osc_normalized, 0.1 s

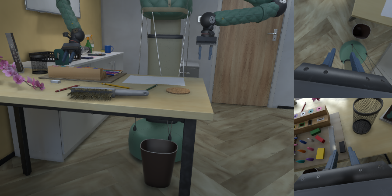R 519 -518 802, 71 -2 -71, -2 -100 0, 32. L 383 290 842, 0 0 -100, 0 -100 0, 46. Base. Camera 1739 190 958, -95 -17 -27, -18 98 2

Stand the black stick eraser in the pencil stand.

[0.018, 0.010, -0.058, 0.000, 0.001, -0.028, 0.41, 0.000, 0.000, 0.000, 0.000, 0.000, 0.000, 0.17, 0.000, 0.000, 0.000]
